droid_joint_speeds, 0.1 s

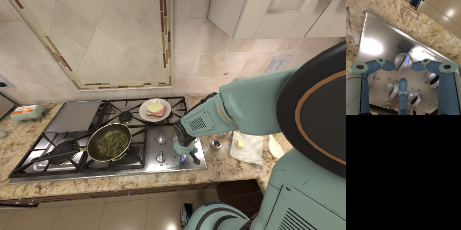R joints -33 13 134 -6 30 -58, 277 186 46, -1 -1 -100, -12 99 -1, 39, tips 0 -28 133, 24 14 133, -24 14 132. Torso joints 307. Base. Head 5 50. Camera 47 217 635, 64 5 -77, 9 -100 0

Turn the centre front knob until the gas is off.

[0.02, 0.21, 0.04, -0.06, -0.25, 0.05, 0.76, 0.000, 0.038, -0.010, 0.001, 0.008, -0.013, -0.003, -0.001, -0.013, 0.000, 0.000, 0.000, 0.00, 0.00, 0.00]
